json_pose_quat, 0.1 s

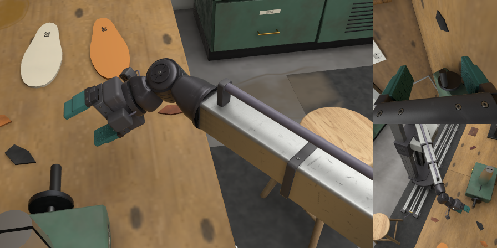R 639 -586 993, 89 -1 -46, -46 0 -89, 84. Camera 552 46 1621, -12 -68 -72, -99 17 0
{"arm": {"position": [0.639, -0.586, 0.993], "rotation": [0.366, -0.601, 0.606, -0.371], "gripper": 0.084}}

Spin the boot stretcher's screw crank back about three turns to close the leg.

{"arm": {"position": [0.622, -0.590, 1.004], "rotation": [0.384, -0.589, 0.594, -0.390]}}
